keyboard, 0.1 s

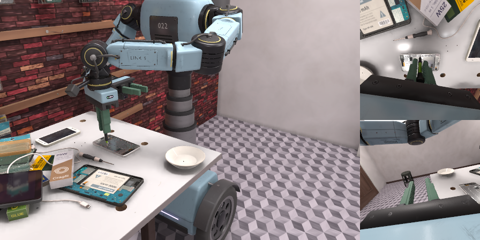R -136 308 980, 84 0 -54, -54 1 -84, 28. L -217 351 768, 1 100 0, -63 0 77, 14. Camera 427, 0 39 92, 100 0 0

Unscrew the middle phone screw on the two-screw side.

L> d1 x14
